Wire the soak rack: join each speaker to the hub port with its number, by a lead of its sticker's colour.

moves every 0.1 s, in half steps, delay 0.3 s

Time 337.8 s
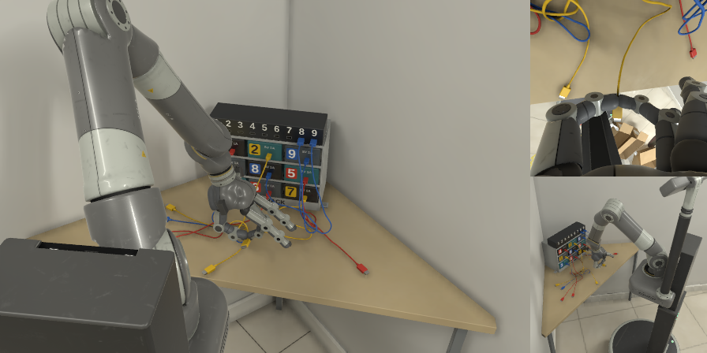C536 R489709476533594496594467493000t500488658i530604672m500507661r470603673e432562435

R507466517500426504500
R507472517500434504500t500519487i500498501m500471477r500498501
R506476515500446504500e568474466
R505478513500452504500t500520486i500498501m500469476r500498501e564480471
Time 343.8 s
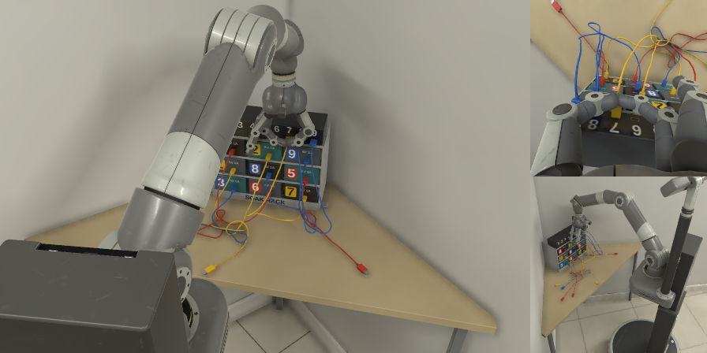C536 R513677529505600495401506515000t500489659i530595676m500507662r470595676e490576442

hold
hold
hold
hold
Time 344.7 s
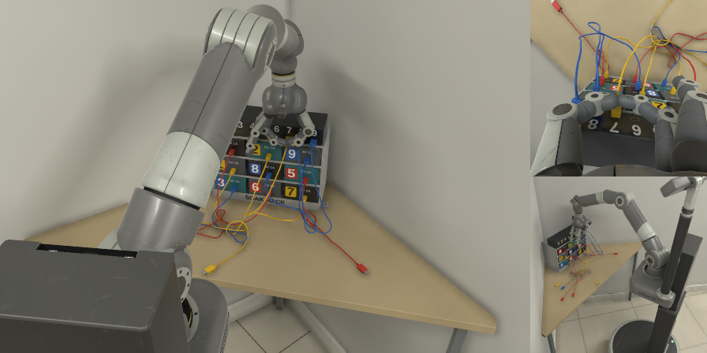C536 R513677529506600495401506515000t500489659i530598675m500507662r470597676e490574441

R501498502t500491500i500507494r500515489
R501500497t500493500m500504501
R500498491i500505496
R493488483501498502500i500505496r500502498
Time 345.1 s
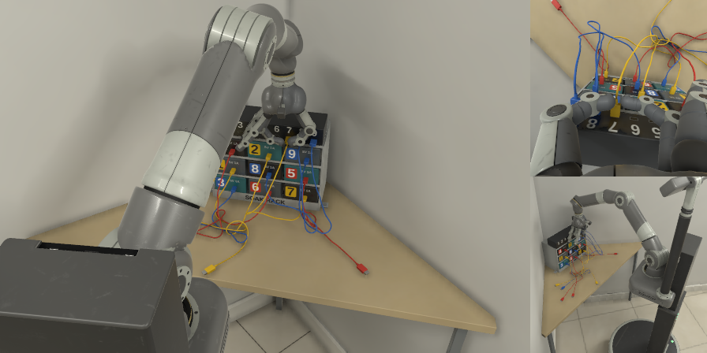C536 R512677529506600496401506514014t500481658i530619662m500518660r470619661e490574441

R483478473501492502500t500501500i500505496
R462480463501482502500t500503500
R441488461501472502500
R423504462501462502500
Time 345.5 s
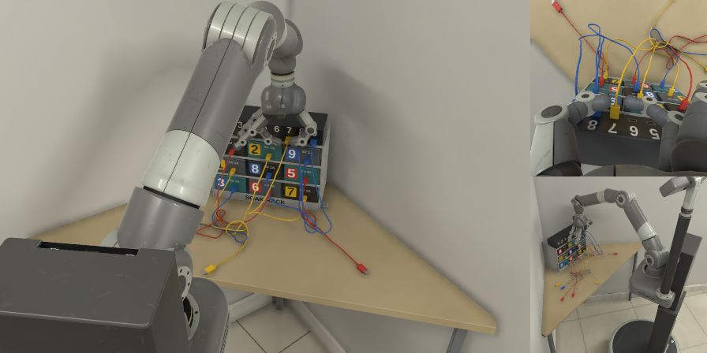C536 R511675525505600496401506512019t500476658i530623658m500518660r470624657e489570438

R412520463501452502500
R409532465501446502500
R409536469502446504500
R412540475502446504500
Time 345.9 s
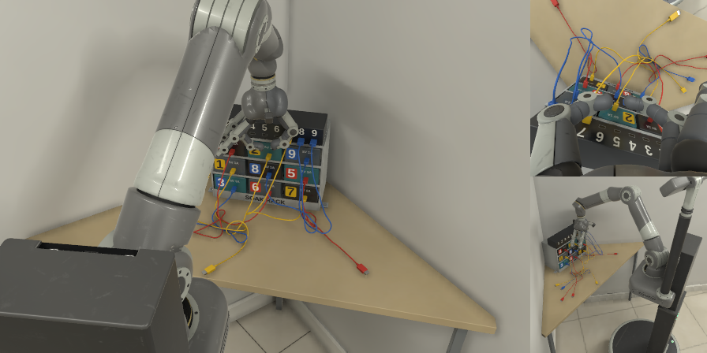C536 R495676517505600499402505483016t500479658i530625657m500518660r470624657e485561430

R414546478500444504500
R414550480500442504500
R414550480500444504500
R417550481500444504500
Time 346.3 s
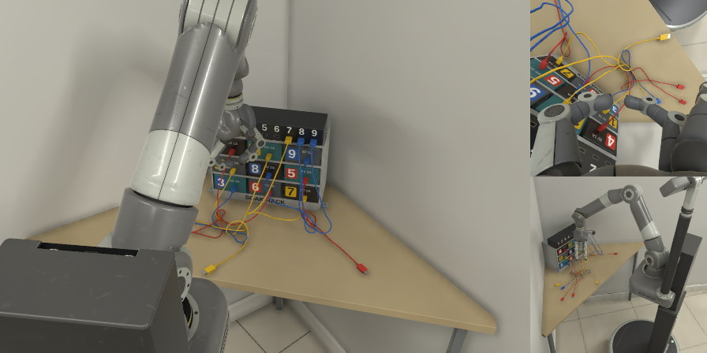C536 R475685511503600502417503444016t500479657i530625657m500518660r470624657e483560429

R418552482500442504500
R418554482500442504500
R418552482500444504500
R420552482499444503500
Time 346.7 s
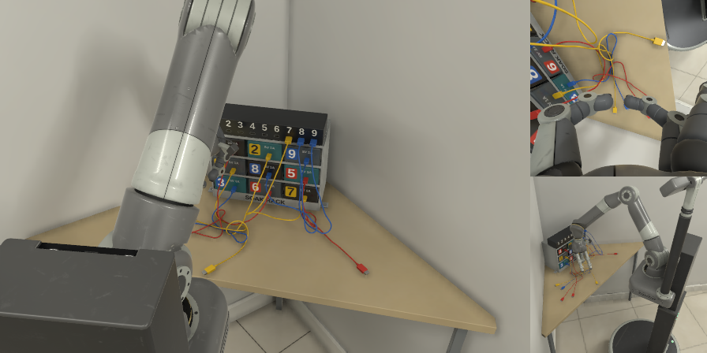C536 R459695507500600502445502417016t500480657i530625657m500518660r470624657e482562433

R421554483499444503500
R422556485499444503500
R429554486499448503500
R441548486499458503500
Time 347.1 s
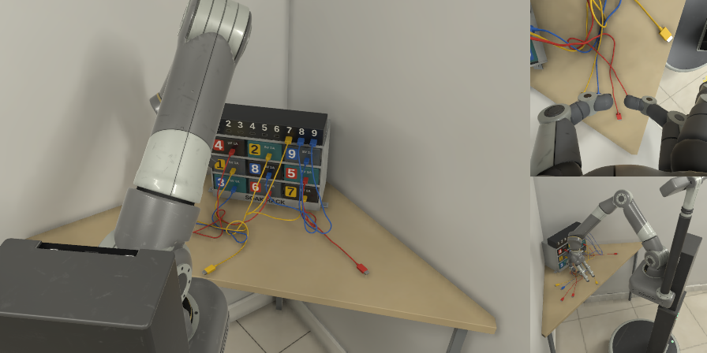C536 R439708503497600500491500400016t500480657i530625657m500518660r470624657e479570443

R454542490499468503500
R469536494499480503500
R485528497501490502500
R495514498500496500500
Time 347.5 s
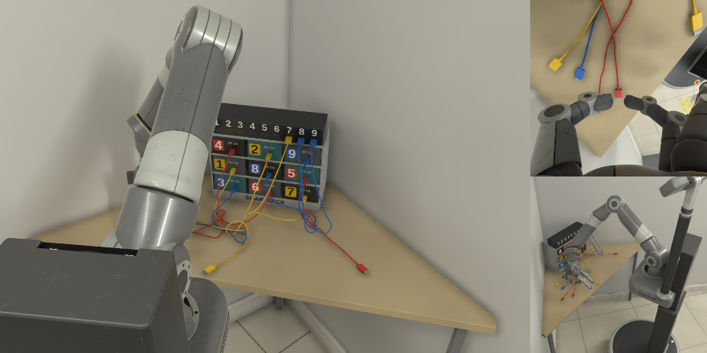C536 R425719500496600498525499403016t500480657i530625657m500518660r470624657e475579451

hold
hold
hold
hold
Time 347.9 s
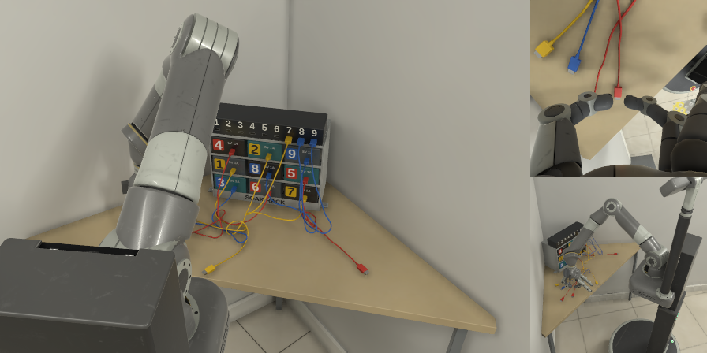C536 R423723500495600497530499404016t500480657i530625657m500518660r470624657e473582453

R499522498
R499544498
R499552498
R499548498
R501538497
R499528498
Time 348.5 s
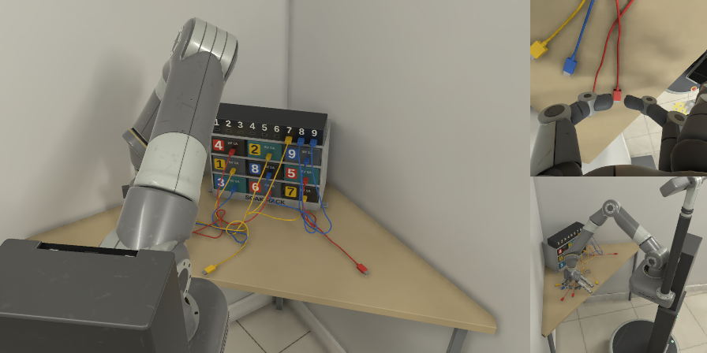C536 R423729500495600497529499404015t500480657i530625657m500518660r470625657e472587456

R500518500
R500512500
hold
Rt500500501
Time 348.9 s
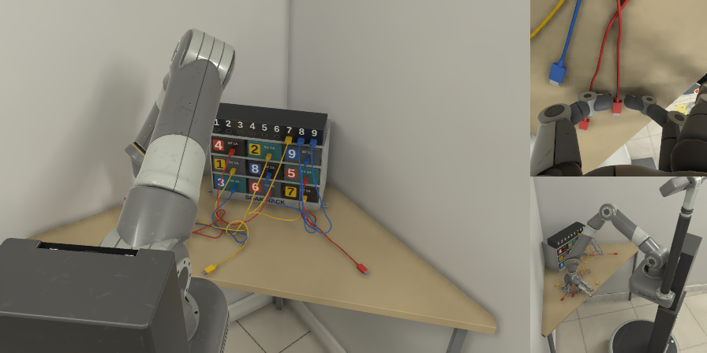C536 R423737499495600497529499404015t500480657i530625657m500518660r470625657e471591459

Rt500501500i500499501m500497499r500499501
Rt500503499i500494505m500493497r500493506
Rt500505498i500493506m500490496
Ri500493506m500493497r500492506
Ri500492506m500496499r500492506
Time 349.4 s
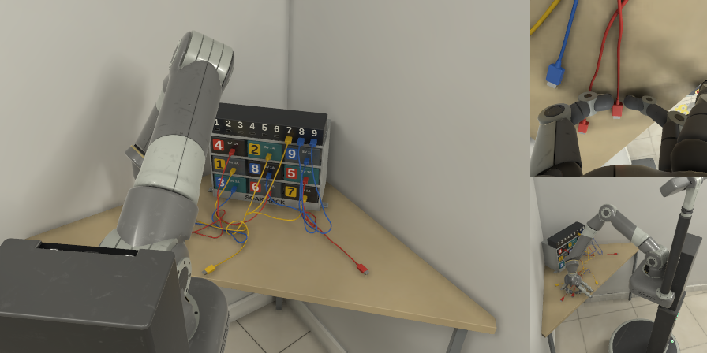C536 R423737499495600498529499404013t500480657i530625657m500517659r470624657e471591459

Rt500502500m500500501r500492506
Ri500492506m500500501r500492505
R498494501t500502501i500492506m500499501r500492505
R498488501r500492505
